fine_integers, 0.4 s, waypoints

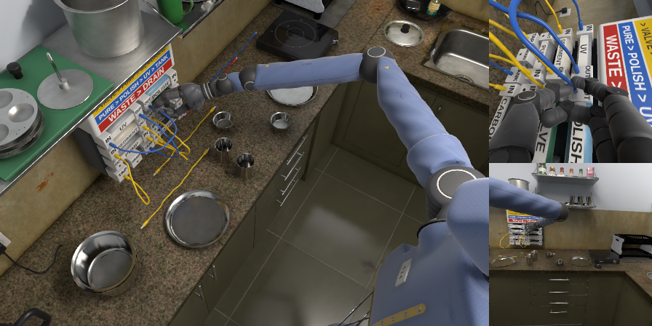R 1019 -503 332, 83 49 -26, 30 -1 95, 0, tips 0 -7 170, 15 10 175, -15 -25 119. Base. Camera 414 370 1502, 17 -53 -83, -95 -30 0
101935,-50305,33207,12086,17747,14971,0,0,-709,16992,1517,966,17452,-1517,-2503,11914,0,0,0

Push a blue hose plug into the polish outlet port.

104140,-50733,33156,12100,17729,14957,0,0,540,16169,1517,-1172,16164,-1517,-2476,11913,-32,5,-8
